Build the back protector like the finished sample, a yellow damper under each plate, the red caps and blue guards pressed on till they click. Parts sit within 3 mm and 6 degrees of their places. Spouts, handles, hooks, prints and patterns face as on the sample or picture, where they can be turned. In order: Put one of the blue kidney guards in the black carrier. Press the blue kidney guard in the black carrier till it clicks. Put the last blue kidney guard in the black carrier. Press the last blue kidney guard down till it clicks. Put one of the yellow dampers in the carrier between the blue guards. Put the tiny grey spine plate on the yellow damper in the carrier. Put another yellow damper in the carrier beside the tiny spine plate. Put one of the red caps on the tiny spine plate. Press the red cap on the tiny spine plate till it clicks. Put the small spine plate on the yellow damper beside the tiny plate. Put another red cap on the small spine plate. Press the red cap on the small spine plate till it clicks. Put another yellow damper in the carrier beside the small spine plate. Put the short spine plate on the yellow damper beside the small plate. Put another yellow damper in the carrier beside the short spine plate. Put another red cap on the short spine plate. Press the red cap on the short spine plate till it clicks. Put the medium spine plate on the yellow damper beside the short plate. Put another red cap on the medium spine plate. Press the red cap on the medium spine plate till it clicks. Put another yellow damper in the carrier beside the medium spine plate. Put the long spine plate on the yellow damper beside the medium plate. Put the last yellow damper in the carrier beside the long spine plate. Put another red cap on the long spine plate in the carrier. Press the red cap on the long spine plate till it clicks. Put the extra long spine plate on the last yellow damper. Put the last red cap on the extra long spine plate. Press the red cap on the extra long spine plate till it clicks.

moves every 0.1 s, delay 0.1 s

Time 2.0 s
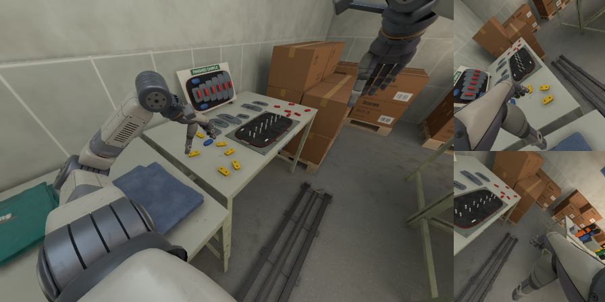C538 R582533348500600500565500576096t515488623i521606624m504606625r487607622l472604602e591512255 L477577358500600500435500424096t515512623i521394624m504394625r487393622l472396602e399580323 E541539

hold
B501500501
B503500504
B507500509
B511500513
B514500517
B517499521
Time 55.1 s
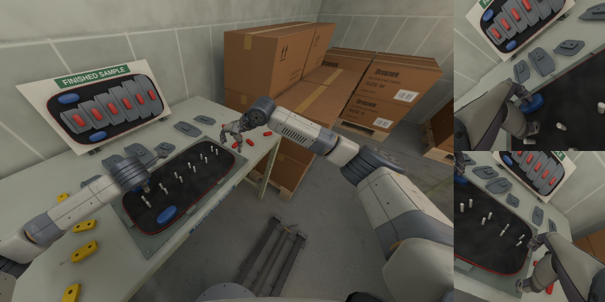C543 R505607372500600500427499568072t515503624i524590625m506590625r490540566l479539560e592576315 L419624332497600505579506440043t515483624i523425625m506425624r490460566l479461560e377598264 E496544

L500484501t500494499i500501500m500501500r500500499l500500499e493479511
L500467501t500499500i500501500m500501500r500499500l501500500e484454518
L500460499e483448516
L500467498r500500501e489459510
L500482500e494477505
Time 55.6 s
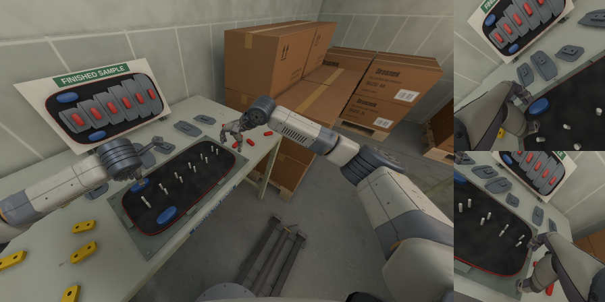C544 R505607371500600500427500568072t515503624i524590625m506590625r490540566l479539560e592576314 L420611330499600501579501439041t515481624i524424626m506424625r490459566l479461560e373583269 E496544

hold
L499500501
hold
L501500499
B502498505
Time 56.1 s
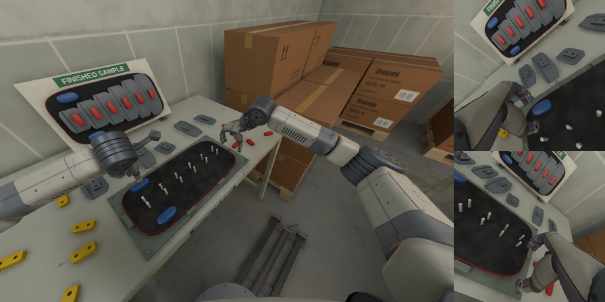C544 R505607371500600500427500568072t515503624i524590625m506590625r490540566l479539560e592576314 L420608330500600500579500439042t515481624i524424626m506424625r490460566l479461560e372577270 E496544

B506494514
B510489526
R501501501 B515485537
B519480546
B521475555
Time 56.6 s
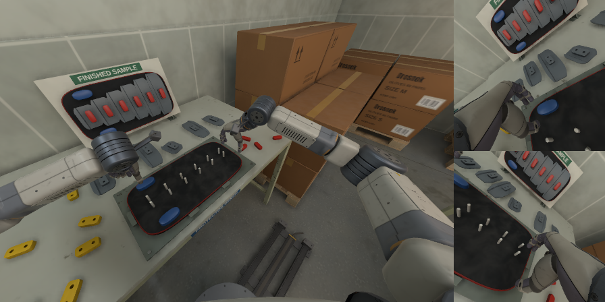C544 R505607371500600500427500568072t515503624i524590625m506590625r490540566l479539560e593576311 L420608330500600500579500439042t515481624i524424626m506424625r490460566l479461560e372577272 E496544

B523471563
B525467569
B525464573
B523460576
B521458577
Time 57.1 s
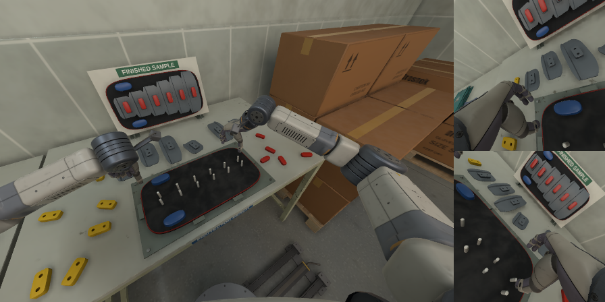C544 R505607371500600500427500568072t515503624i524590625m506590625r490540566l479539560e593576310 L420608330500600500579500439042t515481624i524424626m506424625r490460566l479461560e372577272 E496544

B520457578
B516457576
L499501501 B512459571
B510462566
B507466561
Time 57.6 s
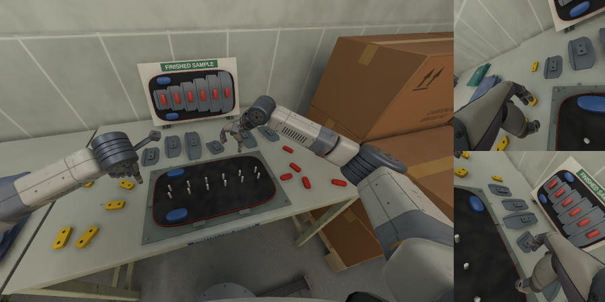C544 R505607371500600500427500568072t515503624i524590625m506590625r490540566l479539560e593576311 L420608330500600500579500439042t515481624i524424626m506424625r490460566l479461560e371577273 E496544

B504470553
B502475543
B501482533
B500488522
B500494511
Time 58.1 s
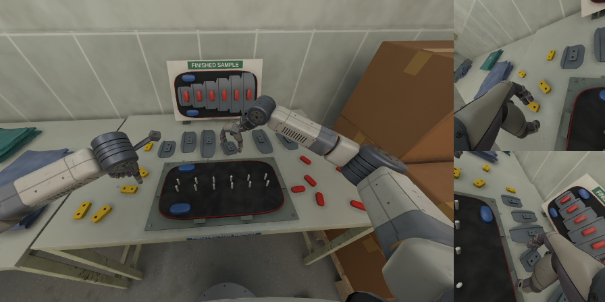C544 R505607371500600500427500568072t515503624i524590625m506590625r490540566l479539560e592576313 L420608330500600500579500439042t515481624i524424626m506424625r490460566l479461560e371577271 E496544

hold
hold
hold
hold
hold
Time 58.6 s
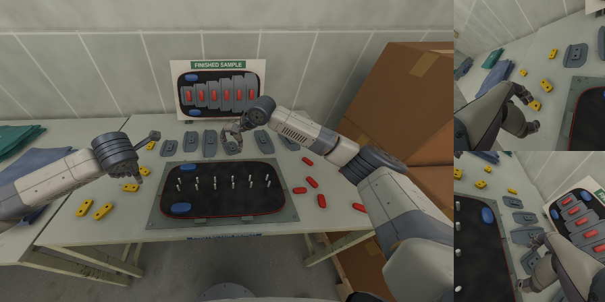C544 R505607371500600500427500568072t515503624i524590625m506590625r490540566l479539560e593576314 L420608330500600500579500439042t515481624i524424626m506424625r490460566l479461560e372577270 E496544

R500501502500501500500 L500500500500501500500
R500503512500506500500 L497501498500508500500e491488489
R501505523500511500500 L494501496500515500500
R501507531500516500500 L492501495500518500500
R501509536500518500500 L492501494500519500500
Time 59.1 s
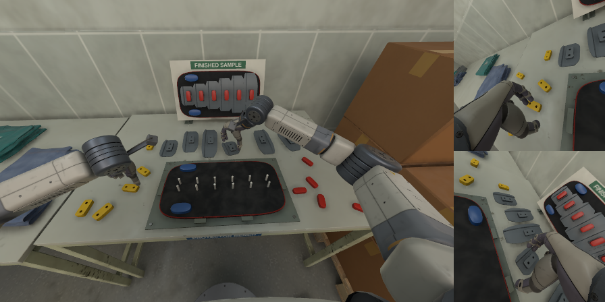C544 R505609378500600500435500576072t515503624i524590625m506590625r490540566l479539560e590576315 L419608329500600500569500428042t515481624i524424626m506424625r490460566l479461560e369574266 E496544

R501512537500519500500 L492501495500519500500
R501516534501519500500 L492501495500519499500
R501520525501517500500 L493501495500519499500
R501522516501514499500 L493501495501519500500
R501515508501509499500 L492502495500519500500
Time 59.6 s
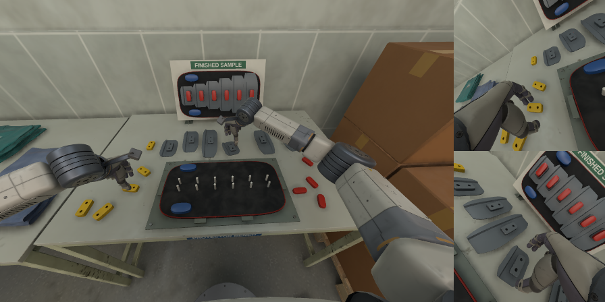C544 R506617394500600500463500593072t515503624i524590625m506590625r490540566l479539560e579578318 L415609326500600500540500408042t515481624i524424626m506424625r490460566l479461560e362567250 E496544

L492501495500519500500
L492501495500519499500
R500500499500500500500 L493501495500519499500
L493501495500519500500
L492501495500519500500
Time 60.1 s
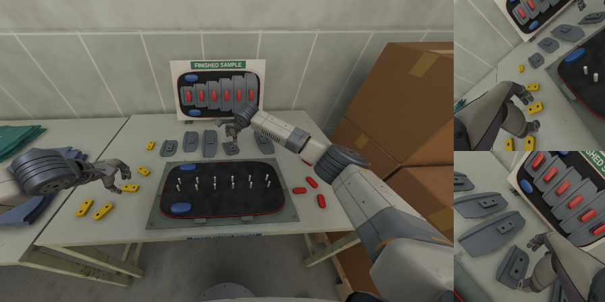C544 R506620396500600500468500595072t515503624i524590625m506590625r490540566l479539560e577579319 L411610324500600500505500400042t515481624i524424626m506424625r490460566l479461560e359559235 E496544

L492502495500519500500
L492501495501519500500
L492501495500519500500
L492501495500519500500
L493502495500519500500
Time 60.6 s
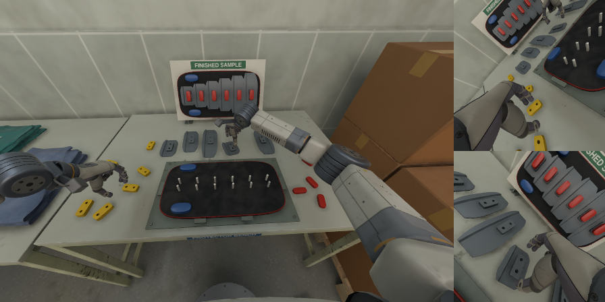C544 R506620396500600500468500595072t515503624i524590625m506590625r490540566l479539560e577579319 L407610321500600500470500404042t515481624i524424626m506424625r490460566l479461560e359552227 E496544

L492502495500519500500
L492502495500520500500
L493501495500520500500
L493501495500519500500
L493502495500519500500
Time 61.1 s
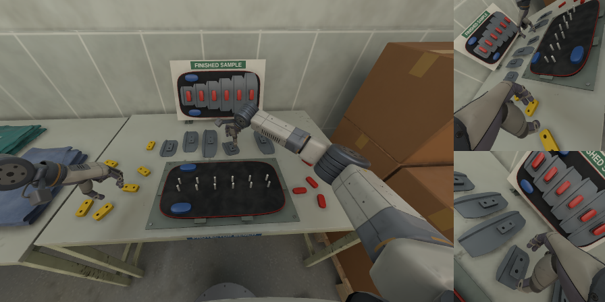C544 R506620396500600500468500595072t515503624i524590625m506590625r490540566l479539560e577579319 L403611318500600500439500421042t515481624i524424626m506424625r490460566l479461560e360551224 E496544

L493502496500519500500
L493502496500520500500
L493502495500519500500
L492502495500519500500
L492503495500519500500
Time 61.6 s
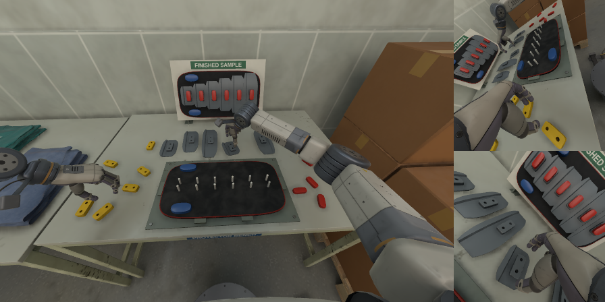C544 R506620396500600500468500595072t515503624i524590625m506590625r490540566l479539560e577579319 L399612315500600500415500447042t515481624i524424626m506424625r490460566l479461560e359552226 E496544

L493503496500520500500
L493504495499520500500
L493504496499519501500
L493504496500519501500
L493504496500518500500
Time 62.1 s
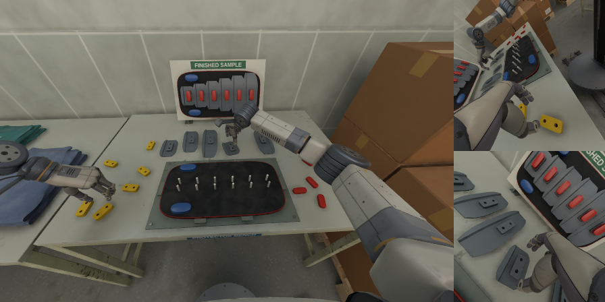C544 R506620396500600500468500595072t515503624i524590625m506590625r490540566l479539560e577579319 L395614313500600500402500480042t515481624i524424626m506424625r490460566l479461560e359556232 E496544

L493504495500519500500
L494505496500519500500
L494506497500519500500
L495506497500519500500
L496507497500519501500
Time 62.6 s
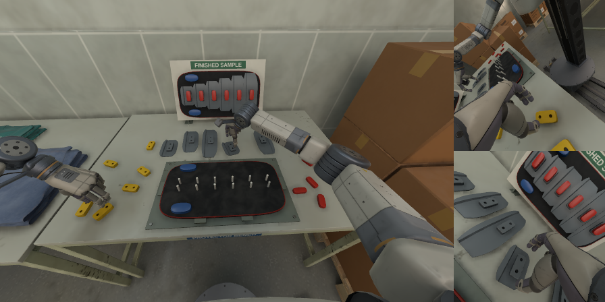C544 R506620396500600500468500595072t515503624i524590625m506590625r490540566l479539560e577579319 L391617311500600500401500515042t515481624i524424626m506424625r490460566l479461560e360561238 E496544

L496508497499519501500e502505514
L497508498499518500500e503505516
L498507500500517500500e503506515
L500506499500511500500e502504510
R500501500
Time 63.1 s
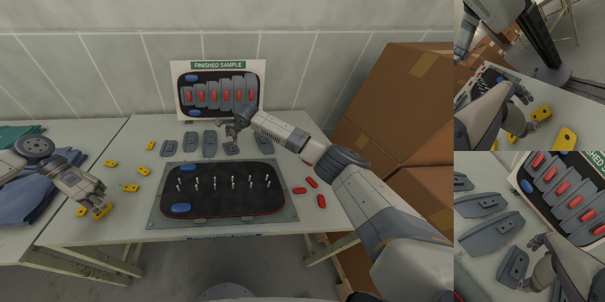C544 R506620396500600500468500595072t515503624i524590625m506590625r490540566l479539560e577579319 L390620310500600500412500547042t515481624i524424626m506424625r490460566l479461560e361564245 E496544

hold
hold
L499513501
L499525501
L500526500
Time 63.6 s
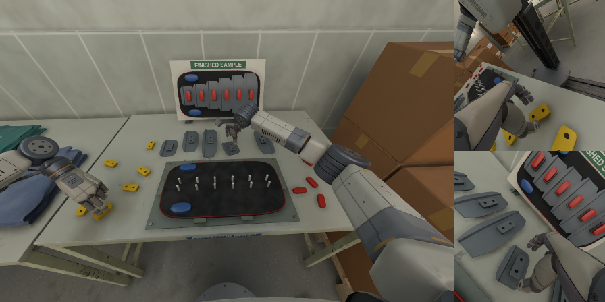C544 R506620396500600500468500595072t515503624i524590625m506590625r490540566l479539560e577579319 L390624310500600500412500548042t515481624i524424626m506424625r490460566l479461560e361565246 E496544

L500520500t500494500i500507500m500506500
L500513500t500488500i500513500m500512500
L500507500t500488500i500514500m500512500
Lt500489500i500508500m500511500
Lt500496499i499504499m500502499
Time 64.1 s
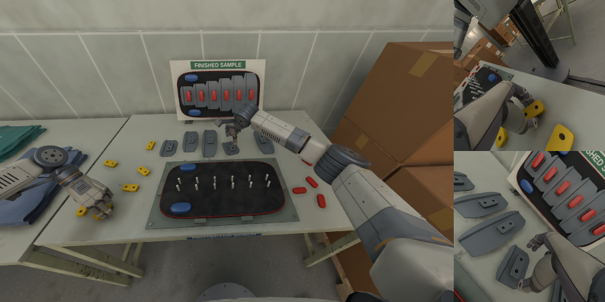C544 R506620396500600500468500595072t515503624i524590625m506590625r490540566l479539560e576579319 L390631310500600500412500548026t515475625i524433627m506434626r490460566l479461560e361568248 E496544

Lt501490497i499505498m500503498r500500498l500500498
Lt501485495i499508497m500506496r500500497
L499501500t501484495i499509497r500500497l500500497
L499496500t501484496i499511497m499509497r500500497
L500483501500499501500r500500497l501500497
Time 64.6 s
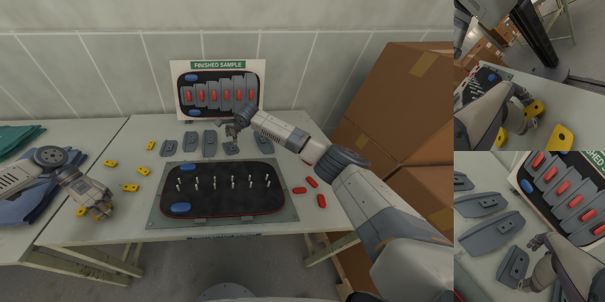C544 R506620396500600500468500595072t515503624i524590625m506590625r490540566l479539560e577579319 L390631310500600500412500548025t515474624i524434626m507434625r490460563l479461557e362568247 E496544

L503470502500497501500r500500497
L515464505500494500500
L528464510500490500500i498508498r500500497l500500498
L539474514500489500500
L546485517500489499500
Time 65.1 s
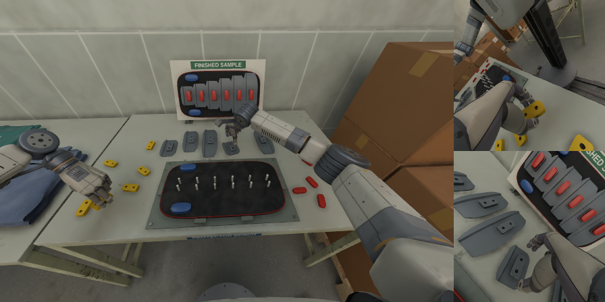C544 R506620396500600500468500595072t515503624i524590625m506590625r490540566l479539560e577579319 L398615313499600500407499538025t515474625i524434626m506434625r491460559l479461554e361565247 E496544

L549494518500489499500t502483496i499509498r499499498l500499498e506505521
L550498519500489500500e507505523
L550499519500489500500
L551500519500489500500m500507497r500498499l500499499
L551500519501488499500
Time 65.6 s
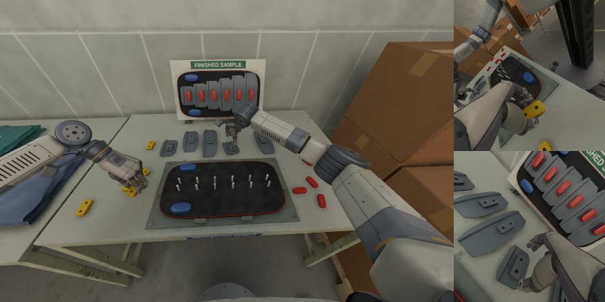C544 R506620396500600500468500595072t515503624i524590625m506590625r490540566l479539560e577579319 L424613323499600499402499518025t515474625i524434626m506434626r490459557l479459551e365568258 E496544

L550500518501489499500
L549501518500489500500
L546502517500490500500e516506527
L534507513501491499500
L521511508501494499500
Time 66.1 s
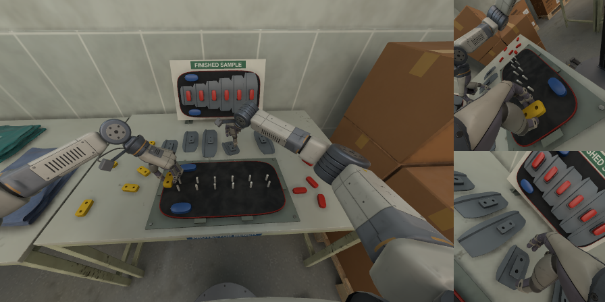C544 R506620396500600500468500595072t515503624i524590625m506590625r490540566l479539560e577579319 L450613333500600499400500499025t515474625i524434626m506434625r490458556l478459551e373573273 E496544

L509509503500497500500
hold
hold
hold
hold
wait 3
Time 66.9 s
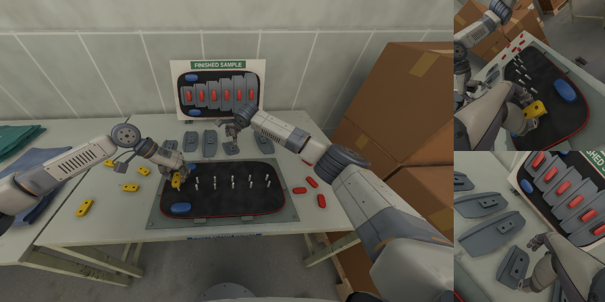C544 R506620396500600500468500595072t515503624i524590625m506590625r490540566l479539560e577579319 L454616334500600500400500495025t515474625i524434626m506434625r490458556l478459551e375575276 E496544

L500502500
L500505500
L500506500
L500506500
L500505501
L500505501
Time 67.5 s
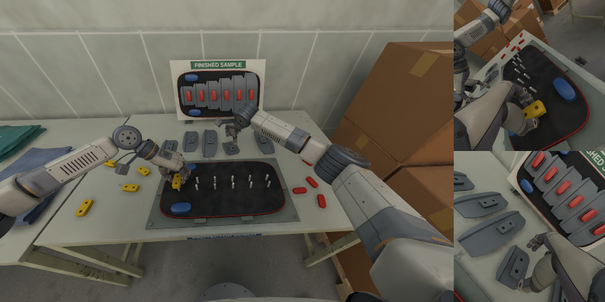C544 R506620396500600500468500595072t515503624i524590625m506590625r490540566l479539560e577579319 L454619334500600500400500495025t515474625i524434626m506434625r490458556l478459551e375576276 E496544

L500503500501499500500
hold
L500500500500500500500
L500500500
R500502500 L500501500
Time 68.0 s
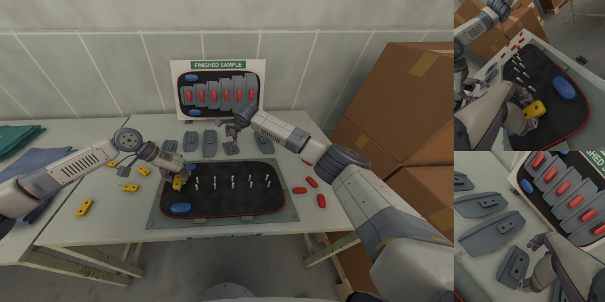C544 R506620396500600500468500595072t515503624i524590625m506590625r490540566l479539560e577579319 L454620334500600500400500494025t515474625i524434626m506434625r490458556l478459551e375576276 E496544

R500512500 L500506500
R500523500 L500512500
R499526500e498508498 L500515500
R499521501t500506500i500494500m500494500 L500514500
R500513500t500512500i500488500m500488500 L500509500
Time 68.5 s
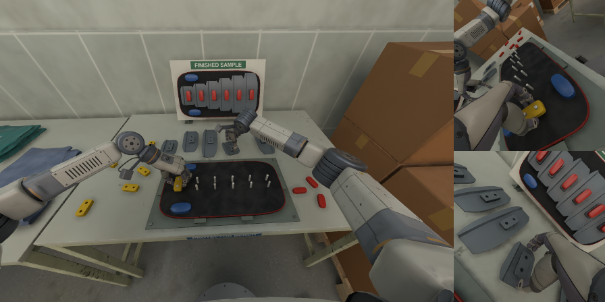C544 R506627396500600500468500595072t515503624i524590625m506590625r490540566l479539560e576582318 L454624334500600500400500494025t515474625i524434626m506434625r490458556l478459551e376578275 E496544

R500507499t500512500i500488500m500488500 L500506500t501487497i499507498m500505499r500499500
R501504500t500505500i500490500m500488500 L500503500t500496499i500502499m500502499
Ri499500500m500501500l500500499 L500501500t500501500i500499500m500499500r500501500
R501504500499500500500t501512499i499499499m500500499r500500497l501500497 L500490500t500503500i500497500m500497500r500501500
Rt501517498i499497499m500499499 L498477500500499500500t500501500i500498500m500499500
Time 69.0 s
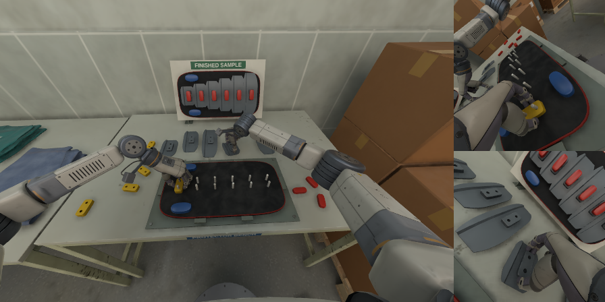C544 R506630396500600501468499595056t515508624i524579626m506580625r490540566l478539560e576583318 L454627334500600500400500494027t515476625i524434626m506433626r490458556l478459551e376579276 E496544

Rt501515499m500496499r500500497l501501497 L492468499500492500500t500502500i500497500m500497500
R501503500t501515498i499491499m500492499r500500497l501500497 L485469497500485500500t500509500i500489500m500490500r500501502l500501503
R500500500t500515499i499490499l500500498 L474480494500481500500t500520500i500478500m500478500r500501506
R500495500r500500497l500500498 L465492492500481500500i500481499l500502506e478483464
R500482500500501500500 L461498491500481500500i500490499
